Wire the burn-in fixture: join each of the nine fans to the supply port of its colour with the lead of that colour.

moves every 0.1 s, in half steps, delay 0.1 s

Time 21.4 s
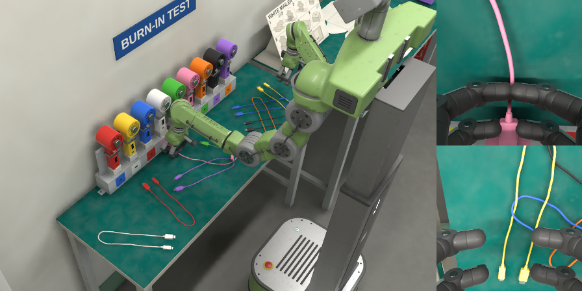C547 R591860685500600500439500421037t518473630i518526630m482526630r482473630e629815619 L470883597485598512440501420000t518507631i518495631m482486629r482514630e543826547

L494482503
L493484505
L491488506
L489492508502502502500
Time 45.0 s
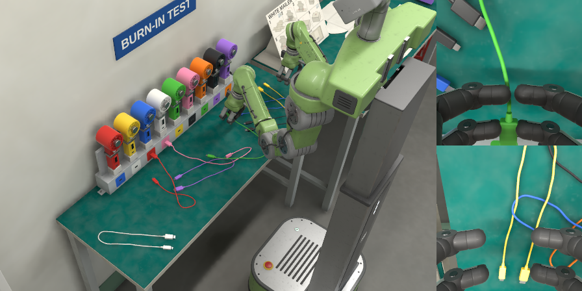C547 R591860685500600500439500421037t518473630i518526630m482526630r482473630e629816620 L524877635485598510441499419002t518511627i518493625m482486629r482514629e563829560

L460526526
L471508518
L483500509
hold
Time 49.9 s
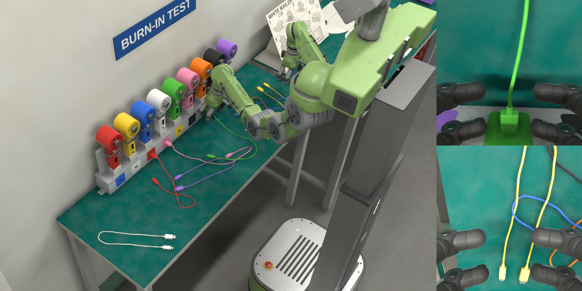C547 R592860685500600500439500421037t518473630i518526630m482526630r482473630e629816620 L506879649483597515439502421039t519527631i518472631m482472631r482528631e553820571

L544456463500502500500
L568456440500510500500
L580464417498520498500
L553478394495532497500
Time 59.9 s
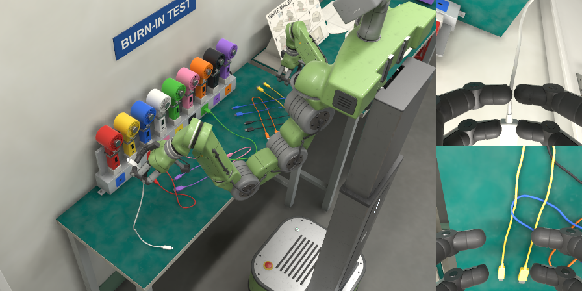C547 R591860685500600500439500421037t518473630i518526630m482526630r482473630e629816620 L453788489431571511485500401001t519511627i518494626m482486629r482514629e530810499

hold
L514458499500476518500
L522418498499452537500
L524398499497442547500
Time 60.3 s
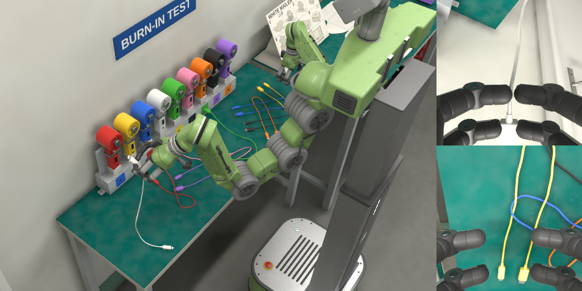C547 R591860684500600500439500421037t518473630i518526630m482526630r482473630e629816620 L454782488424565502497499400001t519511627i518494626m482486629r482514629e531811500

L521396504494444550500
L521392514487442549500
L523392526483438546500
L530408539481440538500
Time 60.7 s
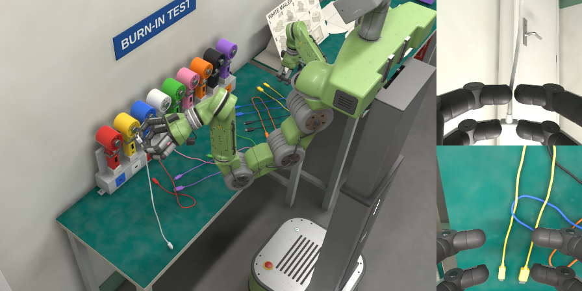C547 R591860685500600500439500421037t518473630i518526630m482526630r482473630e629816620 L458759489413534464538500408001t519511627i518494626m482486629r482514629e528813511

L536430550481448530500
L539460554487464519500
L541484555492478510500
L544498561494484503500
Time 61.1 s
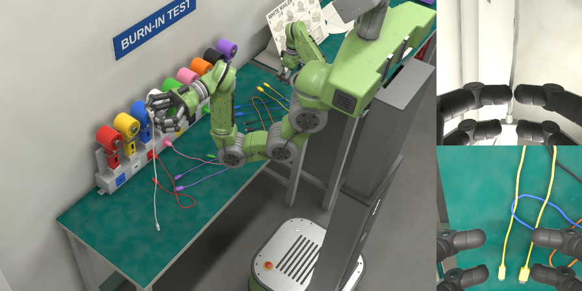C547 R591860685500600500439500421037t518473630i518526630m482526630r482473630e629816620 L467746500426512434566501425001t519511627i518494626m482486629r482514629e527814537

L551500572496486501500
L560500586498490500500
L566502597498492500500
L569502603
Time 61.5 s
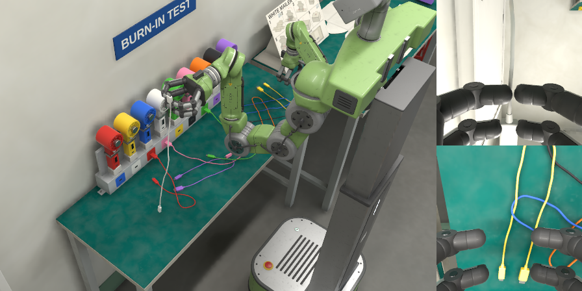C547 R591860685500600500439500421037t518473630i518526630m482526630r482473630e629816620 L478746514430510429571501430001t519511627i518494626m482486629r482514629e533815549

L571500602500498498500
L571500600
L568500599
L563502592498498500500
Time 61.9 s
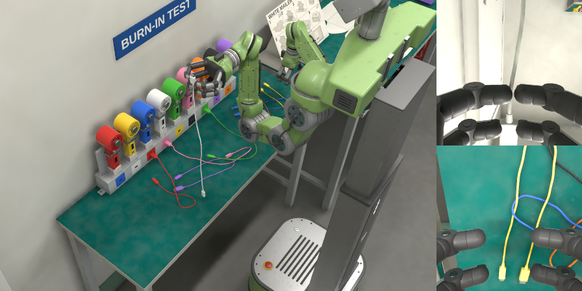C547 R591860685500600500439500421037t518473630i518526630m482526630r482473630e629816620 L493746536431510428572501431001t519511627i518494626m482486629r482514629e546814564

L554502579498496500500
L544502567498496500500
L535500556496496501500
L534500550494494503500
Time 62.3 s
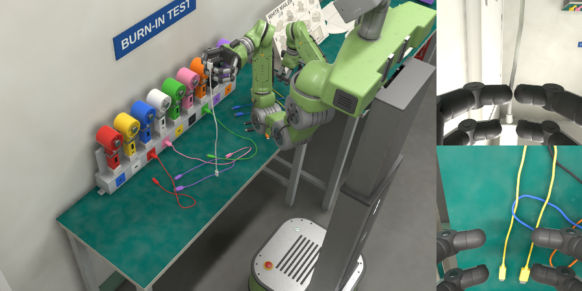C547 R591860685500600500439500421037t518473630i518526630m482526630r482473630e629816620 L505746553433507426574501433001t519511627i518494626m482486629r482514629e558813574

L532502547494492503500
L526502538496494503500
L520500527498496502500
L511500512498498500500
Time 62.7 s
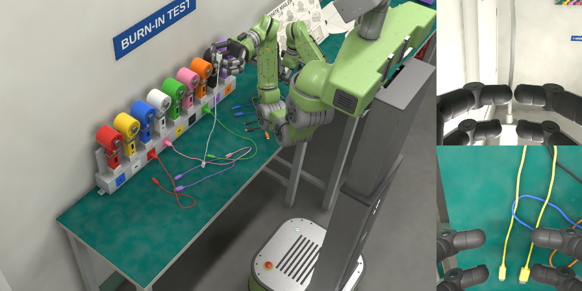C547 R591860685500600500439500421037t518473630i518526630m482526630r482473630e629816620 L511746562436503423577501436001t519511627i518494626m482486629r482514629e562813577

hold
hold
hold
hold
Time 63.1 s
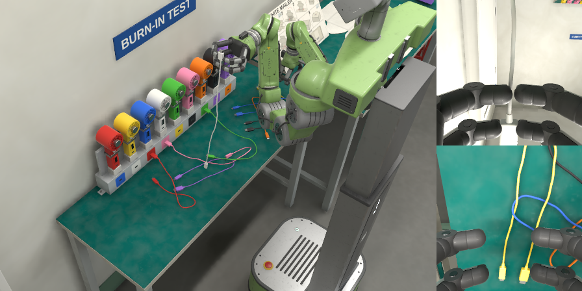C547 R591860685500600500439500421037t518473630i518526630m482526630r482473630e629816620 L511746562436503423577500436001t519511627i518494626m482486629r482514629e562813577

hold
L499500494
hold
hold
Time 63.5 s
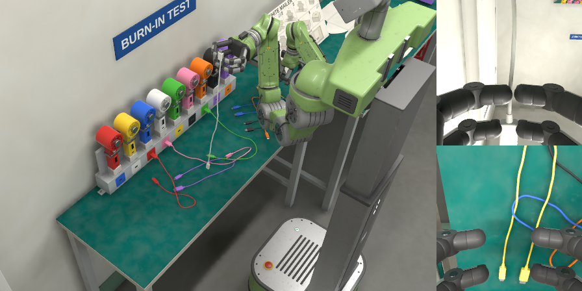C547 R591860685500600500439500421037t518473630i518526630m482526630r482473630e629816620 L511746562436503423577500436001t519511627i518494626m482486629r482514629e562813577

hold
L497530494496494503500
L494566491493488505500
L490602480489486508500
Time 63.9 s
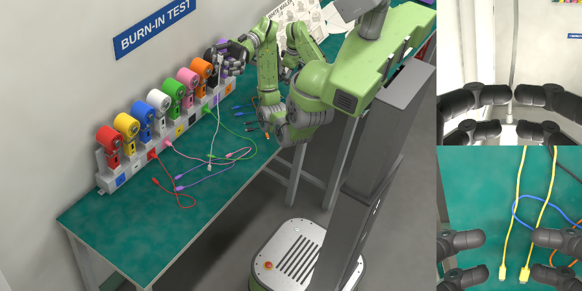C547 R591860685500600500439500421037t518473630i518526630m482526630r482473630e629816620 L511753562439500420580500439001t519511627i518494626m482486629r482514629e562818572

L485620464487484509500
L477628447489486506500
L475622436496490503500
L472618432504496499500
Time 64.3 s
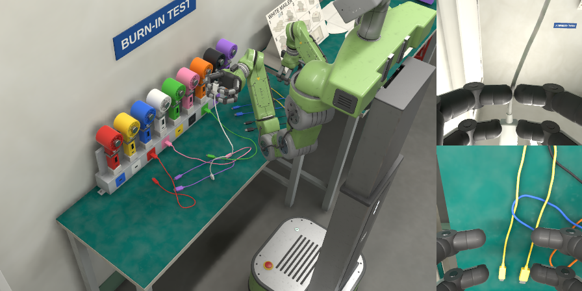C547 R591860685500600500439500421037t518473630i518526630m482526630r482473630e629816620 L507775554447490416584500446001t519511627i518494626m482486629r482514629e565830556

L469614435511498494500
L460614443522500488500
L454612450531500482500
L447606459544502473500
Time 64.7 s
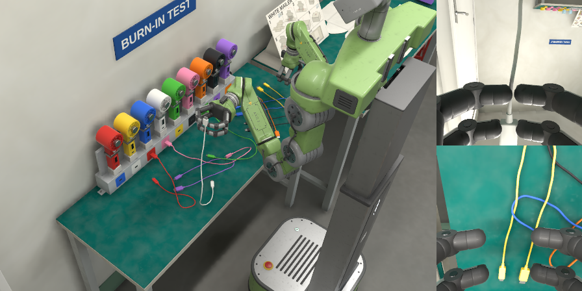C547 R591860685500600500439500421037t518473630i518526630m482526630r482473630e629816620 L498803539448505415585501448001t519511627i518494626m482486629r482514629e569837537

L443598470553506467500
L441588481560512462500
L445582490563518457500
L447576498563528455500
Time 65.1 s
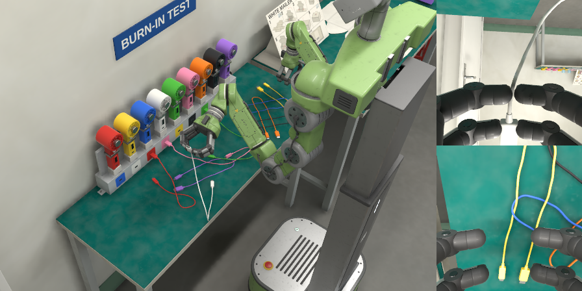C547 R591860685500600500439500421037t518473630i518526630m482526630r482473630e629816620 L486825535451551429582499443001t519511627i518494626m482486629r482514629e565836536

L450572504558536454500
L451570510550546454500
L452568515542554455500
L455568519535562459500
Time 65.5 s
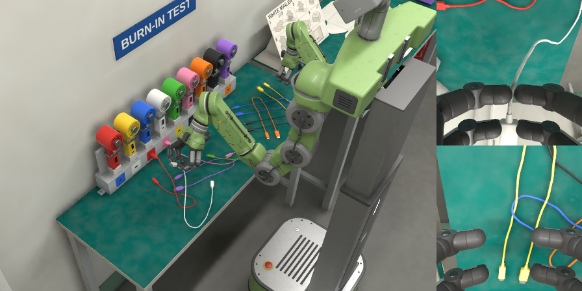C547 R591860685500600500439500421037t518473630i518526630m482526630r482473630e629816620 L476842538460586467561498421001t519511627i518494626m482486629r482514629e557835533

L458568523525570462500
L458568525514576469500
L458568527508580478500
L459570528505582485500
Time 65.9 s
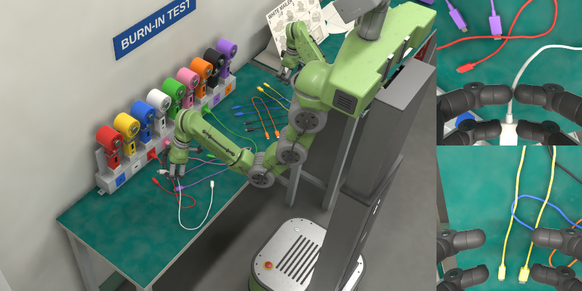C547 R591860685500600500439500421037t518473630i518526630m482526630r482473630e629816620 L469857542473596493521499402001t519511627i518494626m482486629r482514629e552834531

L457574531502584489500
L457578531501582494500
L457578531500578498500
L456564533500562502500
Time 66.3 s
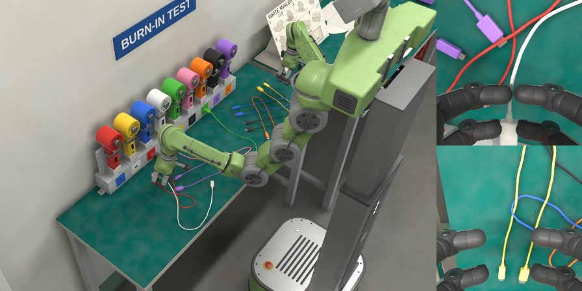C547 R591860685500600500439500421037t518473630i518526630m482526630r482473630e629816620 L460876550484598508458501409001t519511627i518494626m482486629r482514629e544832531

L456546533500544502500
L461524528501524504500
L472506522501510504500
L484496513
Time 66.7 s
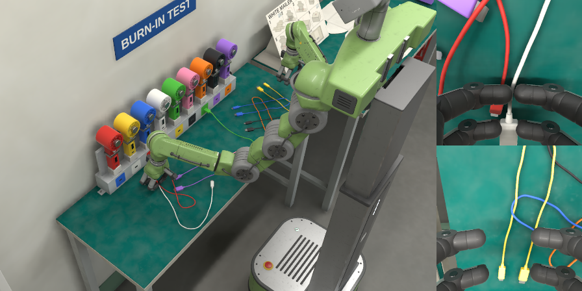C547 R591860685500600500439500421037t518473630i518526630m482526630r482473630e629816620 L452883555485598512440501420001t519511627i518494626m482486629r482514629e537829533

hold
hold
hold
hold
hold
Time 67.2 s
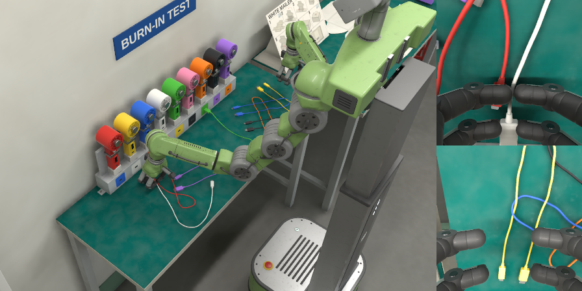C547 R591860685500600500439500421037t518473630i518526630m482526630r482473630e629816620 L452883556485598512440500420001t519511627i518494626m482486629r482514629e536829533

L500496502
L501496504
hold
hold
hold
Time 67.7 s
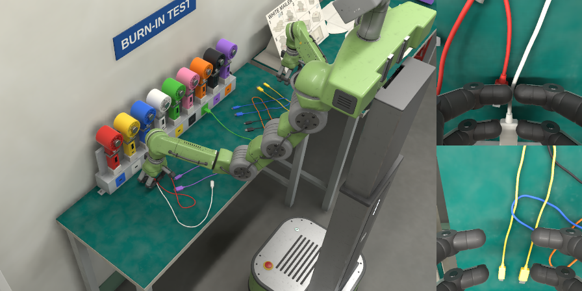C547 R591860685500600500439500421037t518473630i518526630m482526630r482473630e629816620 L451883557485598512440500420001t519511627i518494626m482486629r482514629e536828533

L489498508502502500500
L477500519t500495497i500508495m500517490r500483490
L470500522502502498500t500487491i500518486m500527480r500473480
L472498522t500486490i500519484m500530476r500470476
